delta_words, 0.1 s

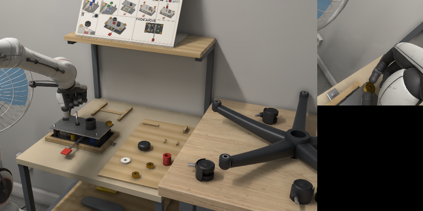R -362 727 1392, 0 100 5, -6 -5 100, 12, tips 26 42 154, 25 88 157, 9 63 99, -14 59 88, -31 57 79. Base. Camera 785, 0 44 90, 100 -1 0

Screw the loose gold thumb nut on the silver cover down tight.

R right 0 tipaway 0 open 3t493498500i507501500m500500499r500500499l500500500 B500500500
